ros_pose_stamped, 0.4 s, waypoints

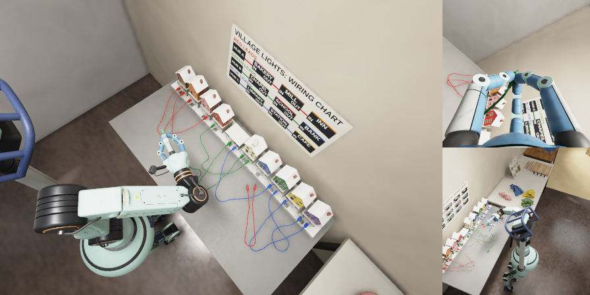R 355 73 496, 25 97 -5, 81 -19 56, 3, tips 0 -11 144, 4 2 143, -11 8 145. Base. Camera 262 -276 1247, 27 23 -93, 74 -67 5
pose: {position: {x: 0.3549, y: 0.0732, z: 0.4957}, orientation: {x: -0.419, y: -0.590, z: -0.646, w: 0.245}}
gripper: {position: 0.0034}
thumb: {thumb_x: 0.0000, thumb_y: -0.0114, thumb_z: 0.1442}
index: {index_x: 0.0035, index_y: 0.0021, index_z: 0.1427}
middle: {middle_x: -0.0109, middle_y: 0.0082, middle_z: 0.1448}
base: {forward: 0.0000, left: 0.0000, turn_left: 0.000}

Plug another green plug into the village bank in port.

pose: {position: {x: 0.3767, y: 0.0341, z: 0.4174}, orientation: {x: -0.471, y: -0.530, z: -0.648, w: 0.276}}
gripper: {position: 0.0038}
thumb: {thumb_x: -0.0010, thumb_y: 0.0086, thumb_z: 0.1302}
index: {index_x: -0.0029, index_y: -0.0017, index_z: 0.1388}
middle: {middle_x: 0.0110, middle_y: -0.0138, middle_z: 0.1239}
base: {forward: 0.0000, left: -0.0004, turn_left: 0.000}
